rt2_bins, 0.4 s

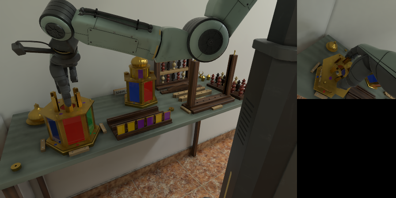R 49 630 179, 0 1 -100, 81 58 1, 92, tips 19 2 149, 32 113 150, 8 112 150, -13 52 68. Base. Camera -457 284 423, 89 12 -43, 13 -99 -1

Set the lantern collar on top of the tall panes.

0 128 128 146 128 128 128 6 128 118 128 127 135 128 128 135 128 128 126 135 128 128 128
